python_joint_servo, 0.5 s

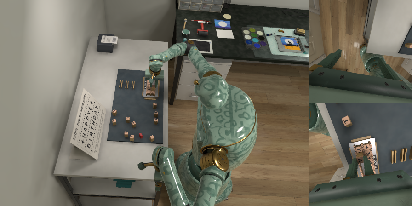R joints 93 69 -69 123 -132 125 96, 437 -309 913, 0 0 -100, 100 8 0, 19. L joints 132 77 -88 136 165 -133 111, 349 307 1011, 0 -1 -100, 0 -100 1, 110. Torso joints 207. Base. Camera 397 752 2165, 1 -59 -80, -99 -11 7
right.servo_j([1.627, 1.196, -1.210, 2.154, -2.300, 2.187, 1.668])
right.gripper.move(0.019)
left.servo_j([2.301, 1.341, -1.528, 2.366, 2.872, -2.317, 1.945])
left.gripper.move(0.110)
torso.move(0.207)
base.move(0.000, 0.000, 0.000)

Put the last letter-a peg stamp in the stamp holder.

right.servo_j([1.549, 1.197, -1.218, 2.161, -2.319, 2.105, 1.711])
right.gripper.move(0.000)
